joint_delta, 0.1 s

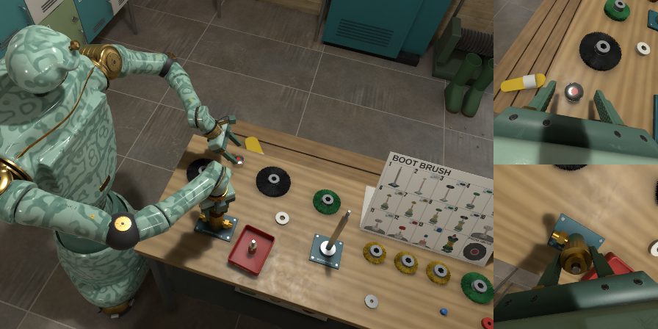R joints 86 -1 -91 64 111 -100 143, 522 41 873, 0 1 -100, 73 69 0, 52. L joints 27 55 -40 121 43 -86 -94, 499 310 850, 64 11 -76, 15 -99 -1, 72. Torso joints 306. Base. Camera 741 -520 1994, -13 56 -82, 95 31 6

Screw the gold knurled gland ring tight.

R498504501505497508508490 L500500500500501500500500 B500500500
